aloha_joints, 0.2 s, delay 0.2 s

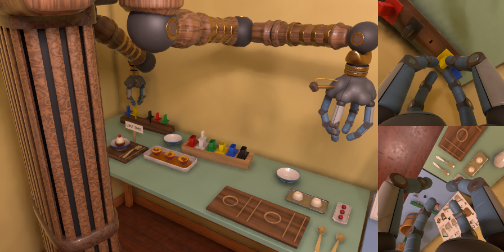R joints -19 82 87 111 -83 -96 -96, 554 -546 472, 0 0 -100, 100 9 0, 55, tips 0 -37 179, 27 0 179, 0 37 179, -27 0 179. L joints 15 54 76 60 -52 -84 -51, 578 752 164, -1 -2 -100, -93 -38 1, 31, tips 0 25 179, 20 0 179, 0 -25 179, -20 0 179. Torso joints 587. Base. Camera -351 -918 898, 57 70 -43, 78 -63 1
[0.265, 0.935, 1.319, 1.047, -0.899, -1.461, -0.885, 0.16, 0.000, 0.025, 0.179, 0.020, 0.000, 0.179, 0.000, -0.025, 0.179, -0.020, 0.000, 0.179, -0.332, 1.425, 1.522, 1.929, -1.445, -1.669, -1.679, 0.28, 0.000, -0.037, 0.179, 0.027, 0.000, 0.179, 0.000, 0.037, 0.179, -0.027, 0.000, 0.179, 0.587, 0.000, 0.000, 0.000]

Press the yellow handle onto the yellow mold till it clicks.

[0.331, 0.936, 1.296, 0.959, -0.900, -1.409, -0.867, 0.16, 0.000, 0.025, 0.179, 0.020, 0.000, 0.179, 0.000, -0.025, 0.179, -0.020, 0.000, 0.179, -0.330, 1.425, 1.522, 1.927, -1.444, -1.668, -1.679, 0.28, 0.000, -0.037, 0.179, 0.027, 0.000, 0.179, 0.000, 0.037, 0.179, -0.028, 0.000, 0.179, 0.587, 0.000, 0.000, 0.000]
